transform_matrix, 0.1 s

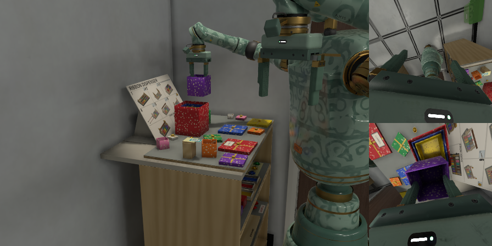R 412 -536 280, 0 -1 -100, 79 -61 0, 61. L 379 379 368, 1 0 -100, 50 -86 0, 110. Base. Camera 664 1003 502, -11 -95 -28, -99 12 -3
right matrix: 0.608 0.794 0.000 0.412 0.794 -0.608 -0.005 -0.536 -0.004 0.004 -1.000 0.280; gripper: 0.061
left matrix: 0.864 0.503 0.006 0.379 0.503 -0.864 0.005 0.379 0.007 -0.001 -1.000 0.368; gripper: 0.110
base: 0.000 0.000 0.000

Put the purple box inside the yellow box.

right matrix: 0.554 0.833 0.003 0.444 0.833 -0.554 -0.002 -0.518 0.000 0.004 -1.000 0.275; gripper: 0.065
left matrix: 0.864 0.503 0.006 0.379 0.503 -0.864 0.004 0.379 0.007 -0.001 -1.000 0.368
